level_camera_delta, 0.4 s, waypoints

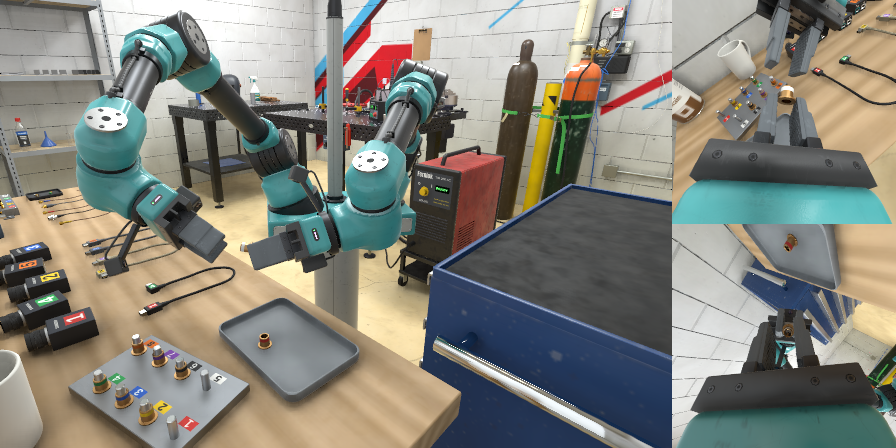R -184 238 518, 84 47 -27, -16 69 71, 25. L -116 257 521, -94 23 -26, -12 49 86, 19. Camera 1250, 0 37 93, 100 0 0

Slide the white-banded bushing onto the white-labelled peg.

R530511500500498498500 L500500500500500500481
